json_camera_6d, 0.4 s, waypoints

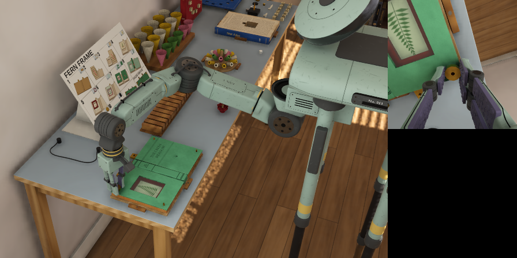R -248 181 1622, -1 77 63, -67 46 -58, 22. Base. Camera 1220, 1 -77 -63
{"arm": {"position": [-0.248, 0.181, 1.622], "rotation": [0.740, 0.435, -0.513, -0.673, 0.461, -0.579], "gripper": 0.022}, "base": [0.000, 0.000, 0.000]}

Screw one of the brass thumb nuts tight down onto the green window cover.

{"arm": {"position": [-0.248, 0.182, 1.621], "rotation": [-0.148, 0.626, -0.766, -0.989, -0.104, 0.107], "gripper": 0.019}, "base": [0.000, 0.000, 0.000]}
